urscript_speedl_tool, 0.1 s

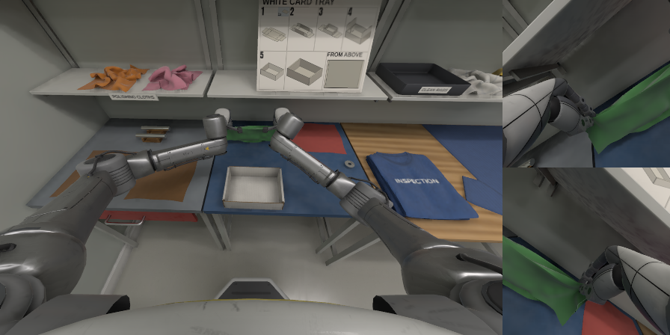R 122 500 681, 0 90 43, -1 -43 90, 0, tips 18 46 132, 24 59 136, 6 55 135, -11 51 132. L -112 501 679, 0 90 43, 0 43 -90, 0, tips 18 -45 133, 28 -55 136, 5 -55 136, -11 -51 132. Base. Head 0 50. Camera 630, 0 77 64, 100 0 0

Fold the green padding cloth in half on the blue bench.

speedl(in_tool([0.006, 0.078, 0.021, -0.16, -0.01, 0.00]), a=5) # right
rq_move(255) # right
set_thumb([0.000, 0.000, 0.000]) # right
set_index([0.000, 0.000, 0.000]) # right
set_middle([0.000, 0.000, 0.000]) # right
set_ring([0.000, 0.000, 0.000]) # right
speedl(in_tool([0.006, -0.083, 0.023, 0.10, -0.01, -0.02]), a=5) # left
rq_move(255) # left
set_thumb([0.000, 0.000, 0.000]) # left
set_index([0.000, 0.000, 0.000]) # left
set_middle([0.000, 0.000, 0.000]) # left
set_ring([0.000, 0.000, 0.000]) # left
set_base([0.000, 0.000, 0.00])
set_head([0.00, 0.00])
